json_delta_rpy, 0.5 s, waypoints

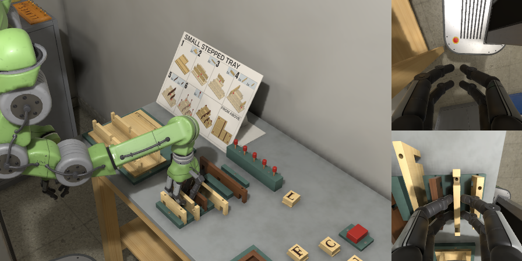R 462 -224 855, 0 1 -100, -96 -26 0, 11, tips 18 -12 147, 18 14 147, -18 14 147, -18 -14 147. L 134 194 631, 0 0 -100, -100 0 0, 9, tips 18 13 147, 18 -12 146, -18 -12 147, -18 13 146. Base. Camera 27 -1282 1980, 33 72 -61, 91 -41 0

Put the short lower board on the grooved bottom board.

{"right": {"position": {"x": 0.1, "y": 0.0, "z": 1.0}, "grip": 0.00, "thumb": {"thumb_x": 0.0, "thumb_y": 16.3, "thumb_z": -6.7}, "index": {"index_x": 0.0, "index_y": -21.6, "index_z": -9.4}, "middle": {"middle_x": 0.0, "middle_y": -23.0, "middle_z": -10.5}, "ring": {"ring_x": 0.0, "ring_y": 21.3, "ring_z": -9.2}}, "left": {"position": {"x": -0.1, "y": -0.1, "z": 0.0}, "grip": 0.08, "thumb": {"thumb_x": 0.0, "thumb_y": -0.1, "thumb_z": 0.0}, "index": {"index_x": 0.0, "index_y": -0.3, "index_z": 0.1}, "middle": {"middle_x": 0.0, "middle_y": -0.3, "middle_z": 0.1}, "ring": {"ring_x": 0.0, "ring_y": -0.4, "ring_z": 0.5}}, "base": {"forward": 0.0, "left": 0.1, "turn_left": 0.0}}
